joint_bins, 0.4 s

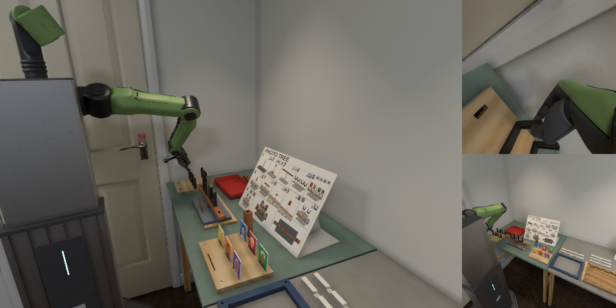R joints -48 82 102 -39 69, 344 -565 72, -5 -47 -88, 99 -12 0, 0, tips 15 36 124, 16 54 125, 7 43 66, -10 38 58. Torso joints 747. Base. Camera -990 -189 558, 86 -42 -28, -45 -89 -3

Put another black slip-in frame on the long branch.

127 129 128 128 129 0 128 128 128 128 128 128 128 128 128 128 128 128 155 128 128 128
